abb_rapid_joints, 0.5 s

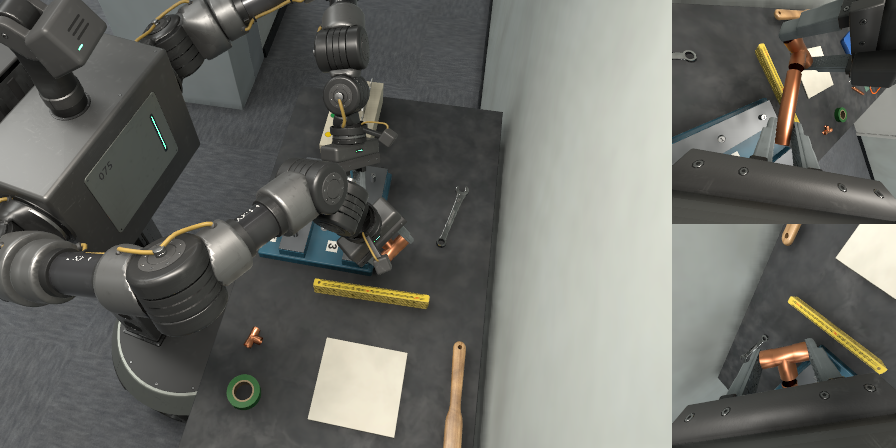R joints 113 2 -106 83 -59 5 29, 616 52 162, 36 28 -89, -46 -78 -43, 58. L joints 112 44 -105 123 -43 2 -30, 512 118 165, 28 -58 -76, -46 -78 43, 21. Torso joints 668. Base. Camera 746 -449 1083, -23 48 -85, 93 38 -4
T_ROB_R: MoveAbsJ [113.3,1.9,-105.8,83.2,-58.5,5.1,28.5], vmax, fine, tool0;
T_ROB_R: g_MoveTo 57.8;
T_ROB_L: MoveAbsJ [112.1,43.9,-104.6,123.0,-43.2,1.9,-29.8], vmax, fine, tool0;
T_ROB_L: g_MoveTo 21.1;
Set_torso [667.7];
Set_base [0.0,0.0,0.0];

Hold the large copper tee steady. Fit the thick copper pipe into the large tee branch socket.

T_ROB_R: g_MoveTo 47.7;
T_ROB_L: MoveAbsJ [111.6,42.7,-104.4,121.0,-43.0,2.2,-30.4], vmax, fine, tool0;
T_ROB_L: g_MoveTo 0.0;
Set_base [-0.1,0.0,0.0];
